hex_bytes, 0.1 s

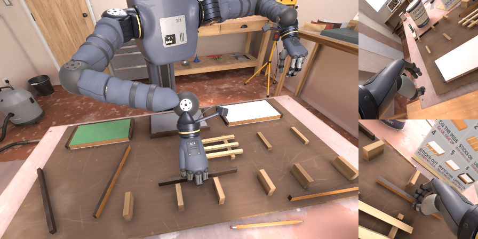R 30 450 282, -1 100 6, 15 7 -99, 10, tips 15 34 125, 24 59 125, 7 57 126, -10 40 66, -22 39 59. L 447 319 687, 0 100 -1, -22 0 98, 31, tips 15 -24 124, 24 -70 125, 6 -70 125, -10 -40 66, -21 -39 60. Base. Camera 482, -4 63 78, 100 6 0

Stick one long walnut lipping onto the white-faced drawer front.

800800800800800800F3980581D7F58008008007FA7E87F6800800800800800800800800800800800800AB9800800800800800800800800800800800800800800800800800800
